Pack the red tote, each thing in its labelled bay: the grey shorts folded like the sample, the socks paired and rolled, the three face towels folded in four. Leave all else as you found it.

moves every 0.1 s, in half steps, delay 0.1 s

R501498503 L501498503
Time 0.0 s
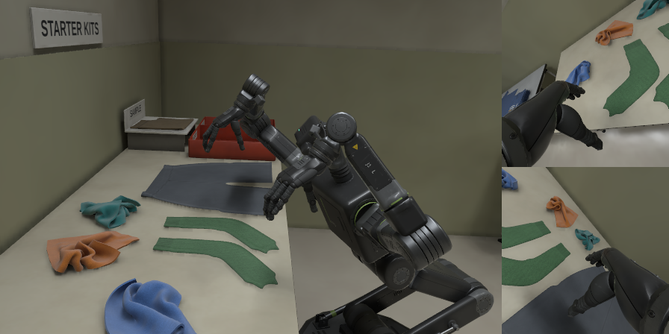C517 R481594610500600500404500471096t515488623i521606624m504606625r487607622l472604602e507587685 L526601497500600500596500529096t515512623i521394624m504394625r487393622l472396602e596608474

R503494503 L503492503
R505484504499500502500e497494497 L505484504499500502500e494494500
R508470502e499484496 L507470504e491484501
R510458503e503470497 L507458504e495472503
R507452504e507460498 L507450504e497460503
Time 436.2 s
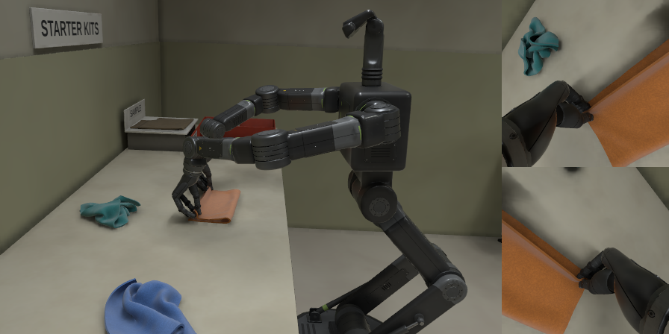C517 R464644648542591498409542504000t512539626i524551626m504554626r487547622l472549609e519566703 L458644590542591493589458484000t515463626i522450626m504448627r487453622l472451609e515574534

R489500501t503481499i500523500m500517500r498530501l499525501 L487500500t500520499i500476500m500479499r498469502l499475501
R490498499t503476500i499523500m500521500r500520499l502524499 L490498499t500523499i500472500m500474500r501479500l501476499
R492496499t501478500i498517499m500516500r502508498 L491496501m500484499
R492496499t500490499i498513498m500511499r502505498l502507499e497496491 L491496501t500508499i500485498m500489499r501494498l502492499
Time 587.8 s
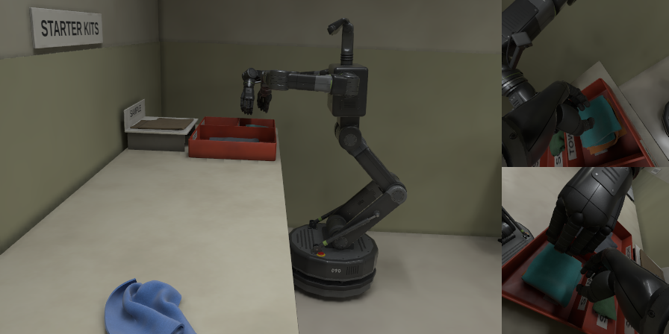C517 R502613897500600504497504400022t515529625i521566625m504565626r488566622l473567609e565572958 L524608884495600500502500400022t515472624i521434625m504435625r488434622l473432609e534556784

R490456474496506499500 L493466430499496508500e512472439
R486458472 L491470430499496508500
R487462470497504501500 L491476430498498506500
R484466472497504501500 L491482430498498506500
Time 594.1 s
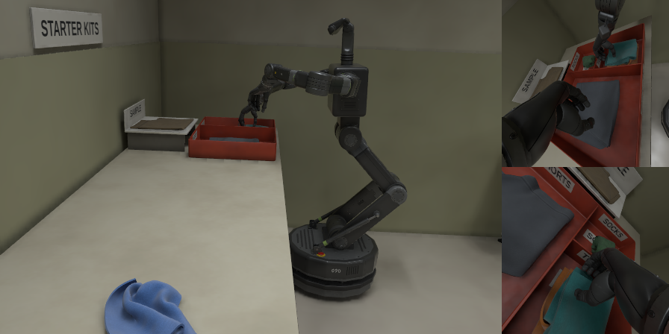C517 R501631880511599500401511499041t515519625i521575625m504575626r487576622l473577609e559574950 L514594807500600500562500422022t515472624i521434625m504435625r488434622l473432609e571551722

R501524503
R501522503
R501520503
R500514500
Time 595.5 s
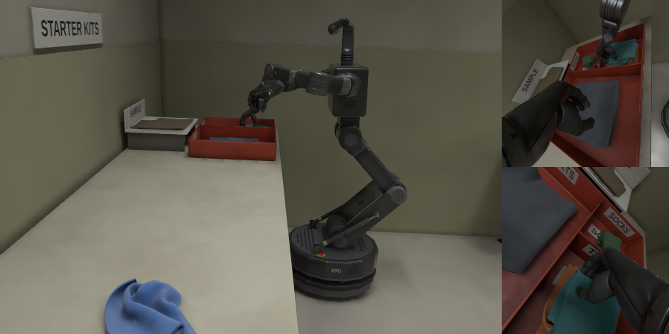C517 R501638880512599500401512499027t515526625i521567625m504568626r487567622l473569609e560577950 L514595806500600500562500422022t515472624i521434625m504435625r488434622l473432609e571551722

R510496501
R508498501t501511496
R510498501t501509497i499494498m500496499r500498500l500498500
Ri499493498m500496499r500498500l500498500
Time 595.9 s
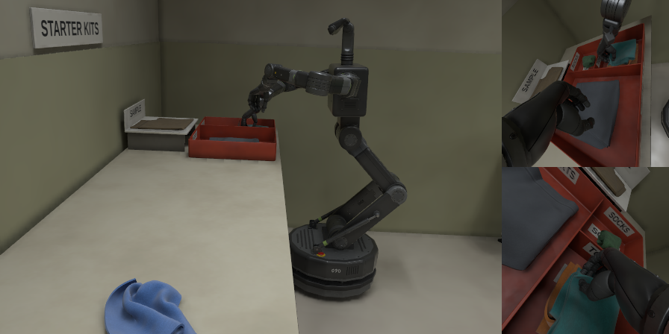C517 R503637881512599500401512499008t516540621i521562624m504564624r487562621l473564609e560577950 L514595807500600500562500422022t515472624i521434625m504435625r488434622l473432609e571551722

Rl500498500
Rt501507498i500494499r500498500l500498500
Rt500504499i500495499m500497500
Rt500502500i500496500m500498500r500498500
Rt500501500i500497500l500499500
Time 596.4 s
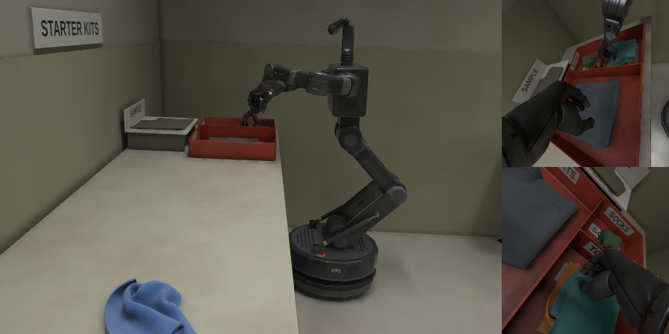C517 R504637881512599500401512499008t516539622i521561624m504563625r487560621l473561609e561577951 L514595807500600500562500422022t515472624i521434625m504435625r488434622l473432609e571551722

R500500500t500496501i500501500m500502500r500503501l499503500
R497500501t499487502i500509500m500508500r500510501l499510500
R496502501t499481502i500513500m500512500r500512500l500512500
R494500500t499482502i500511501m500510501r500509499l500511500
R494500500t500486501r500508500l500508500
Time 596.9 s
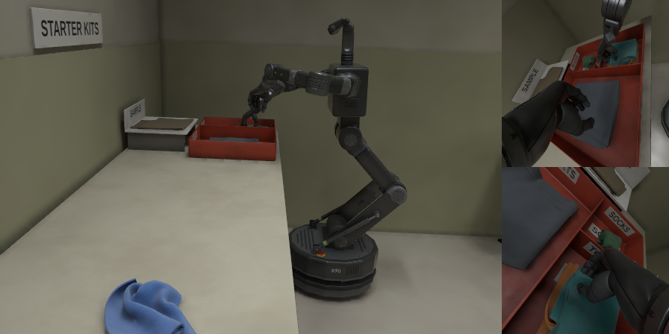C517 R503638881512599500401512499026t515528624i521569625m504570625r487568622l472570609e560577950 L514595807500600500562500422022t515472624i521434625m504435625r488434622l473432609e571551722

R493498502t500491500
R493500502t500494500
R496498501r500501500
R497498501t500498500
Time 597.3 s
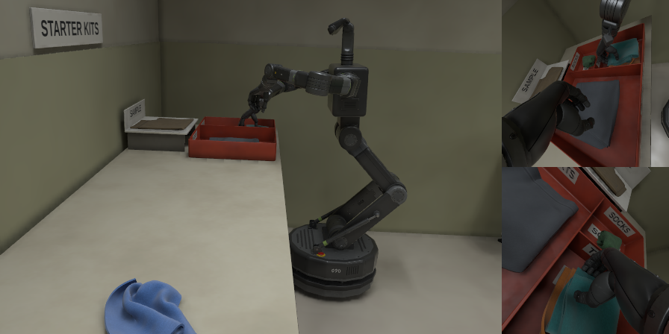C517 R501638881512599500401512499045t515515624i521575626m504575626r487575622l472578609e560578950 L514595807500600500562500422022t515472624i521434625m504435625r488434622l473432609e571551722

R497496501t500500499
R499494502t500501500
R499492502t500502500m500503500
Rt500503500
Rt500503500
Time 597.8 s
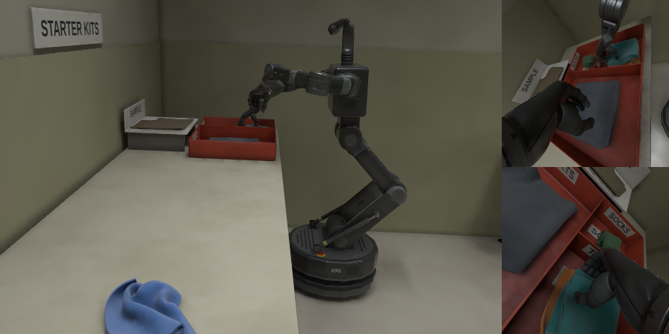C517 R501638881512599500401512499045t515514624i521575626m504573625r487576622l472578609e560578950 L514595807500600500562500422022t515472624i521434625m504435625r488434622l473432609e571551722

R500494500t500503500m501504500
Rt500503500
hold
R500494500501500498500t500502500m500504500
R500492500500498494500
R501490503501498490500
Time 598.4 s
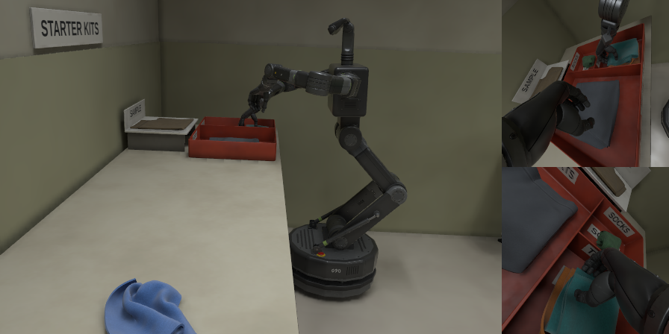C517 R502637881513599500401513499042t515518624i521575626m504575625r487576622l472578609e560577950 L514595807500600500562500422022t515472624i521434625m504435625r488434622l473432609e571551722

R501486503501500485500
R503486503500500481500t500499500e487482489
R503486503500500479500t500499500
R503490503500500481500
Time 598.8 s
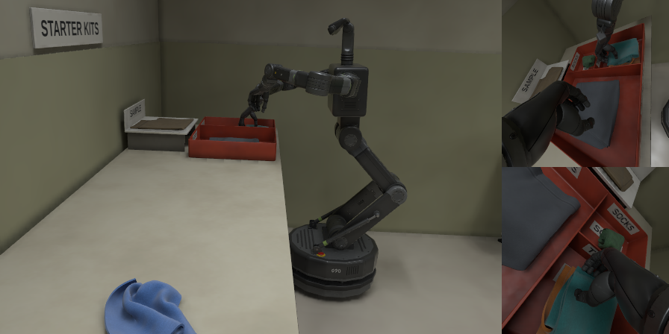C517 R502636881523597500403523499042t515519624i521575626m504577625r487576622l472578609e558576948 L514595807500600500562500422022t515472624i521434625m504435625r488434622l473432609e571551722

R504490501501500485500m499501499
R504494501499500489500
Rm499500500
hold
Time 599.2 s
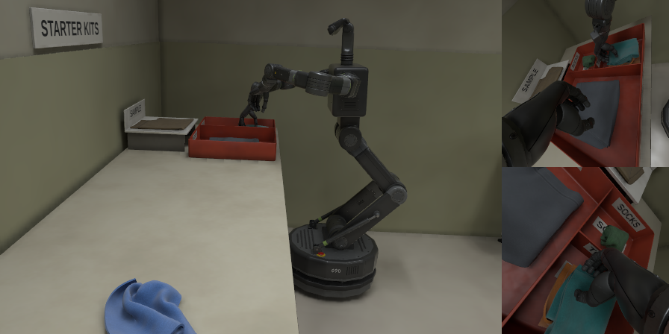C517 R503634881532595500405532499043t515518624i521575626m504577625r487576622l472578609e556574946 L514595806500600500562500422022t515472624i521434625m504435625r488434622l473432609e571551722

Rm500499500
R502498501m500498500
Rt500503500i500495499r500497500l500498500
R500498500502500501500t500505500i500493499m501493500r500494500l500496500
R498496499504500501500m501496500l500496500
R494496498506498500500t500504500i500496500m500496500r500495500l500495500
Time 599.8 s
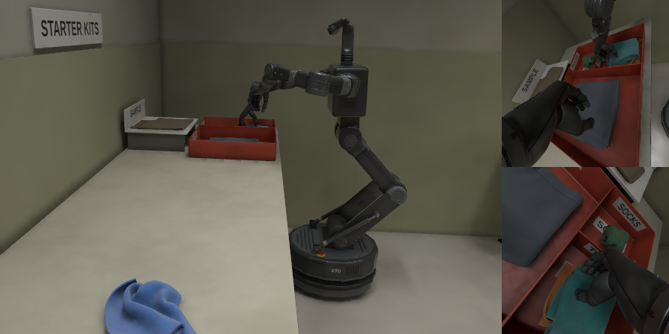C517 R503634881532595501405532499037t515521624i521571625m504574625r487573622l472576609e556574946 L514595807500600500562500422022t515472624i521434625m504435625r488434622l473432609e571551722

R492494498508496501500t500504500m500496500l500495500
R491494495512494502500t500504500
R492494493518494504500t500501500m500500501r500496500l500495500
R494496494522494505500t500508498i500495499m500499500r500495500l500495500
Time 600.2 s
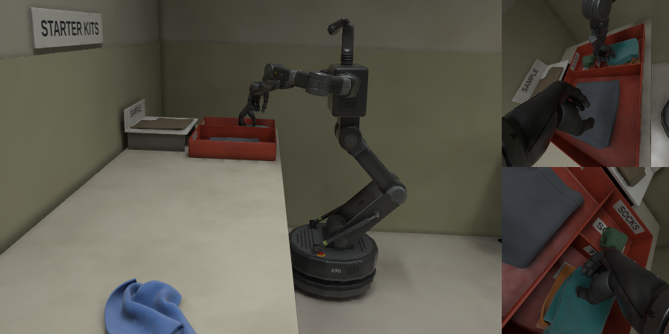C517 R502634880532595505405532499028t515525624i521567625m504569625r487568622l472570609e554573943 L514595807500600500562500422022t515472624i521434625m504435625r488434622l473432609e571551722

R494496492523494506500t501515496i500491498m500498499r500495500l500495500
R496498492523492506500t500499500i500501500m500499500r500503500l500503500
R499498491523492506500m500502501l500504500
R502502492524492504500
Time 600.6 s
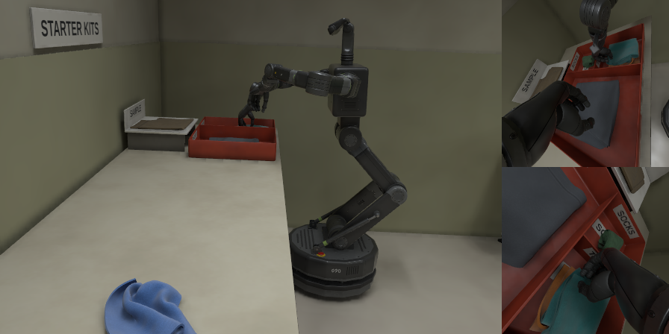C517 R500634880529593521404529499012t516535622i521561624m504564624r487564622l472566609e551571938 L514595807500600500562500422022t515472624i521434625m504435625r488434622l473432609e571551722

R504504493524492504500m500504501
R508508496521494500500m500504501
R507508498515496501500
R508506501509498499500m500501500
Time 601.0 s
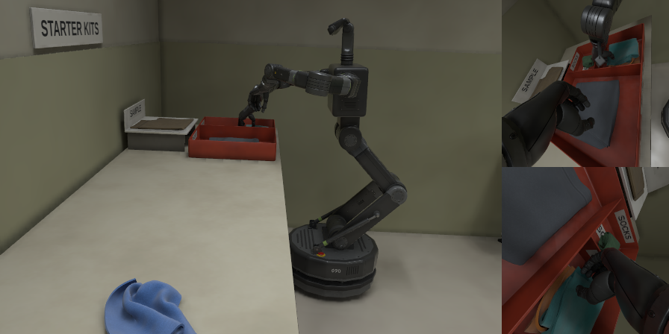C517 R501635879525590537404527499025t515527624i521566625m504567626r487568622l472569609e548570932 L514595806500600500562500422022t515472624i521434625m504435625r488434622l473432609e571551722

R506504500506498500500m500499499
hold
Rm500499500
R504498501
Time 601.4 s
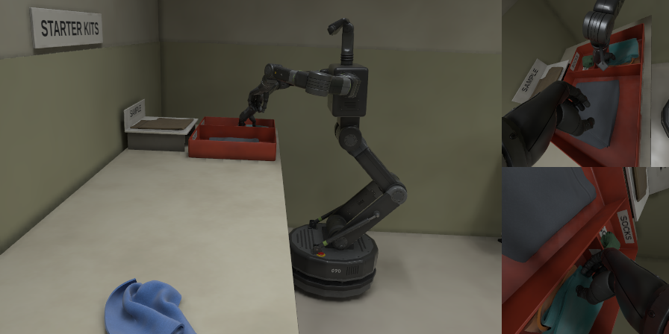C517 R501636879525588541404528499026t515526624i521566625m504567625r487568622l472569609e547571929 L514595806500600500562500422022t515472624i521434625m504435625r488434622l473432609e571551722

hold
hold
R502496501
R504494501
R506494500e499488502
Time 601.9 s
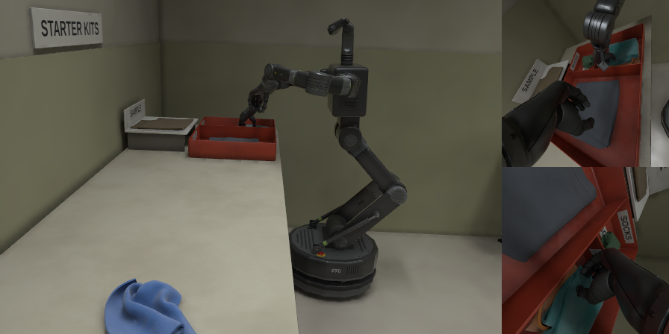C517 R502636879525588541404528499025t515526624i521566625m504567625r487568622l472569609e547571930 L514595806500600500562500422022t515472624i521434625m504435625r488434622l473432609e571551722

R511496499e499490502
R513496500e501496503
R515498501
R515498501
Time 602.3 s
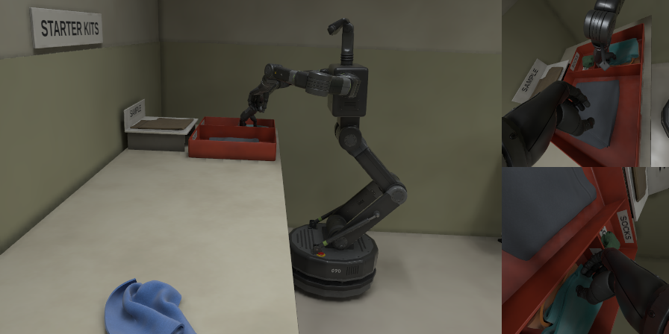C517 R503635878525588541404528499025t515526624i521566625m504567625r487568622l472569609e547569930 L514595806500600500562500422022t515472624i521434625m504435625r488434622l473432609e571551722

R515500501
R514498502
R514498502
R512498502
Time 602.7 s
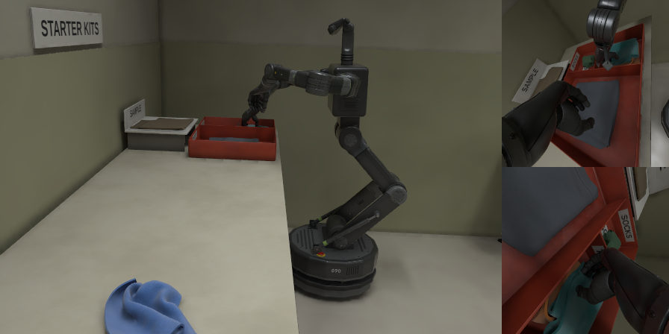C517 R505635878525588541404528499025t515526624i521566625m504567625r487568622l472569609e548570931 L514595806500600500562500422022t515472624i521434625m504435625r488434622l473432609e571551722

R508498501
hold
hold
hold
R506500502499500508500t500504501i500497501m500495500r500494500l500494500
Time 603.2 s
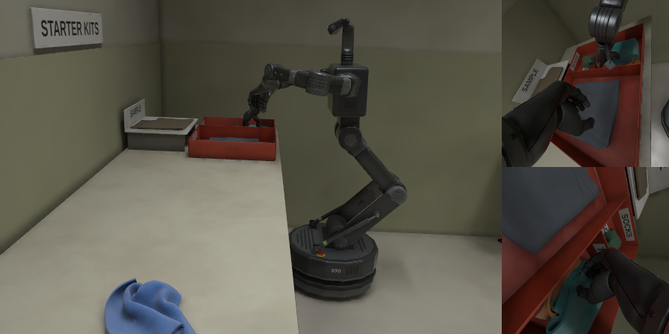C517 R507635878525588541404528499025t515526624i521566625m504567625r487568622l472569609e548570931 L514595806500600500562500422022t515472624i521434625m504435625r488434622l473432609e571551722

R510500501499500516500
R514502502500500521500t500504500i500495500m500494500r500494500l500494500
R512502502500500521500t500506500i500493500m500494500r500494500l500494500
R510502501501500517500t500506500m500494500r500494500l500494500
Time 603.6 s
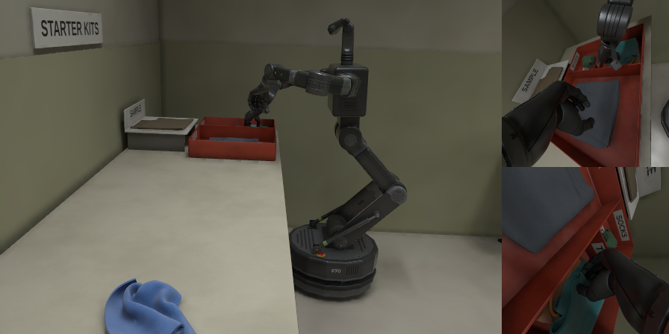C517 R508636878516590541402518499016t515530625i521562626m504561626r487561622l472563609e548570933 L514595806500600500562500422022t515472624i521434625m504435625r488434622l473432609e571551722

R508502501500500513500i500494500m500494500r500494499l500494500
R506500500t500507499i500492499m500494499r500494499l500494500
Rt500508499i500492499m500493499r500494500l500494500
Rt500504499i500491499m500493499r500495500l500494500
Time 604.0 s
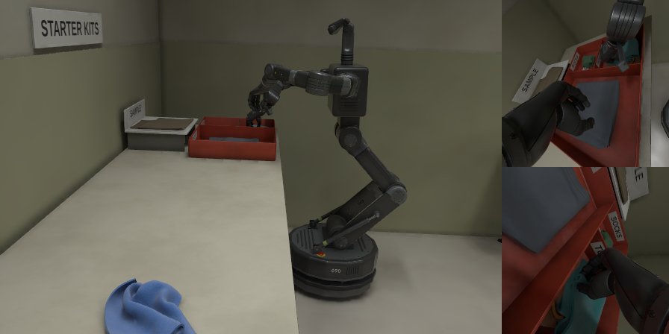C517 R509636878509591541401511499009t515533626i521557626m504555626r487553621l472555610e549571934 L514595806500600500562500422022t515472624i521434625m504435625r488434622l473432609e571551722

R501500503i500497499m500494500r500495500l500495500
Rt501507498i500496498r500496500
Rt502517496i499492497m500497498
Rt503525492i499488496m501496496
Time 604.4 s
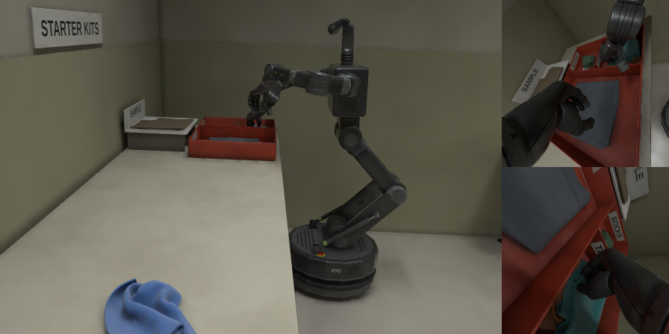C517 R509637878510591541401511499007t514531626i521554626m504551627r487548622l472549610e549571934 L514595806500600500562500422022t515472624i521434625m504435625r488434622l473432609e571551722

Rt504530490i499486495m501494496
hold
Rt504527490
Rt504527489i498486494
hold
R502496501499500502500
R502494501
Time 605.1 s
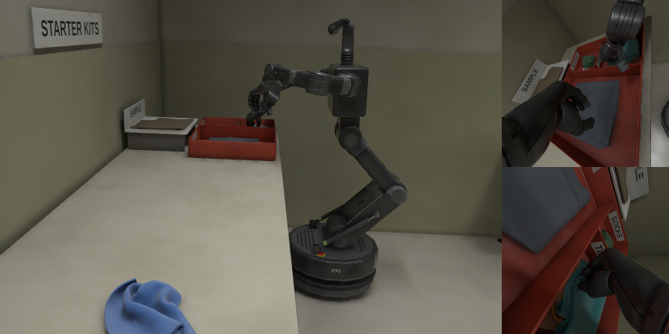C517 R509637878510591541401511499003t513535625i520552626m504553626r487547622l472549610e549571934 L514595806500600500562500422022t515472624i521434625m504435625r488434622l473432609e571551722

R501490503
R501486503497500503500
R501482503
R502480501494500504500
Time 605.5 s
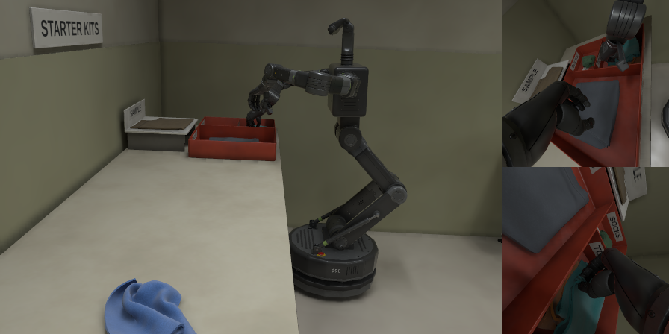C517 R508635878509591540400510499003t513535625i520552626m504553626r487547622l472549610e549571934 L514595806500600500562500422022t515472624i521434625m504435625r488434622l473432609e571551722

R499480502494502504500e501486509
R496480505492506506500
R494480506492510504500
R491482508493512502500
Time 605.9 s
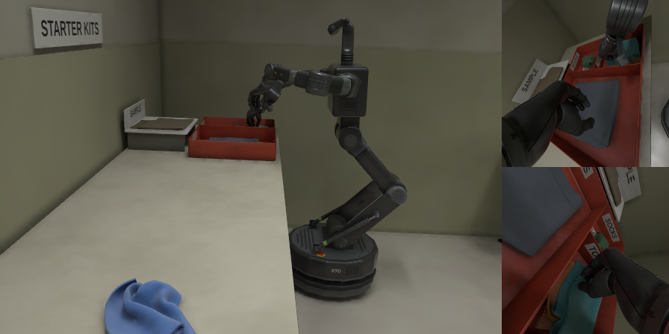C517 R508632878506593537400507500003t513535625i520552626m504553626r487547622l472549610e550569936 L514595806500600500562500422022t515472624i521434625m504435625r488434622l473432609e571551722

R487486508493514502500
R484492510491514501500
R484498511493514502500
R484502511493514502500
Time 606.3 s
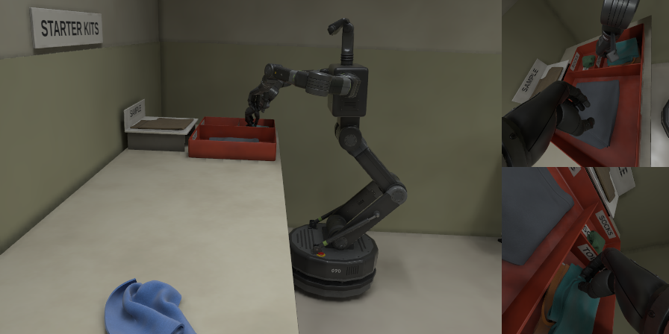C517 R506630879508594532400506507003t513535625i519552626m504553626r487547622l472549610e550569937 L514595806500600500562500422022t515472624i521434625m504435625r488434622l473432609e571551722

R486506510495512503500
R487510508495512503500
R490512505497510501500
R492514504497508501500
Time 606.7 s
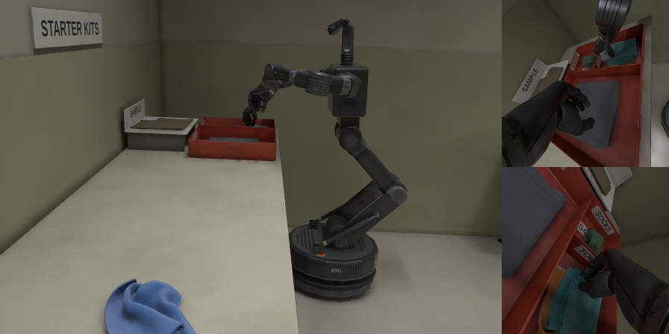C517 R502631881510596527401505516003t512535625i519552626m504553626r487547622l472549610e550570937 L514595806500600500562500422022t515472624i521434625m504435625r488434622l473432609e571551722

R497512503500504500500
R499512502500504500500
R499508502
R499506502
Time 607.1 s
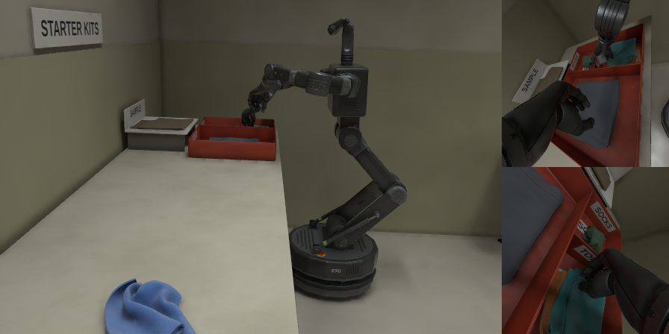C517 R501634881511596526402505520003t512535625i519552626m504553626r487547622l472549610e550572936 L514595806500600500562500422022t515472624i521434625m504435625r488434622l473432609e571551722

hold
R502500501
hold
hold
hold
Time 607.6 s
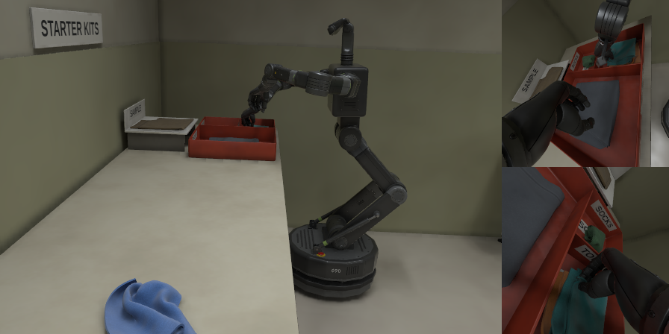C517 R501635881511596526402505521003t512535625i519552626m504553626r487547622l472549610e550573936 L514595806500600500562500422022t515472624i521434625m504435625r488434622l473432609e571551722

R501496503499502502500
R499494502
R496492499501500504500
R494492498502500507500
R492494498501500509500
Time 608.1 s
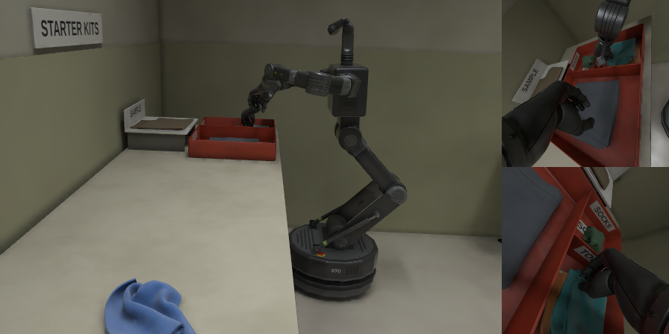C517 R500634881509596526402504521003t512535625i519552626m504553626r487547622l472549610e550572936 L514595806500600500562500422022t515472624i521434625m504435625r488434622l473432609e571551722

R492498499501500509500
R492502499502500507500
R494506500502500507500
R496506499
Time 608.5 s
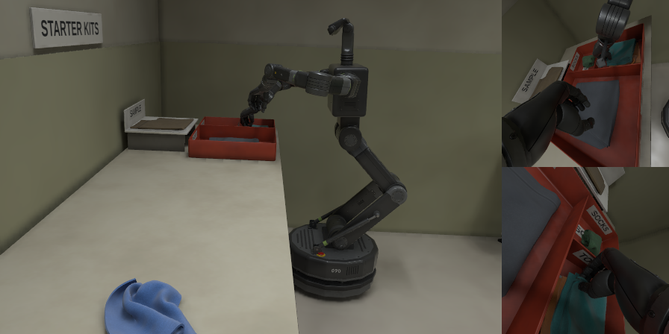C517 R498634880504596528402498521003t512535625i519552626m504553626r487547622l472549610e550573935 L514595806500600500562500422022t515472624i521434625m504435625r488434622l473432609e571551722

R498504499
hold
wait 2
R499498502t505524491i501489496m500493496r500501500l500502500
R499496502t504512496i501499499m500501498r500507500l499506500
